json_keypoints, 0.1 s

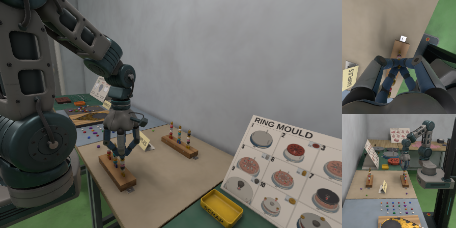R 299 -76 127, 0 0 -100, -88 47 0, 7, tips 0 -12 157, 13 0 157, 0 13 157, -12 0 157. Base. Camera 79 -560 442, 64 71 -31, 76 -65 7
{"arm": {"points": [299.0, -76.1, 247.0, 310.8, -82.5, 127.0, 287.4, -69.9, 127.0], "thumb": [0.0, -12.3, 157.1], "index": [13.5, 0.0, 157.2], "middle": [0.0, 13.3, 156.9], "ring": [-12.2, 0.0, 156.6]}, "base": [0.0, 0.0, 0.000]}

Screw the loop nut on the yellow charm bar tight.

{"arm": {"points": [298.2, -75.5, 247.9, 303.6, -84.1, 128.0, 293.0, -67.1, 127.9], "thumb": [0.0, 7.7, 145.1], "index": [-16.5, 0.0, 137.2], "middle": [0.0, -15.7, 136.9], "ring": [15.8, 0.0, 137.6]}, "base": [0.0, 0.1, 0.000]}
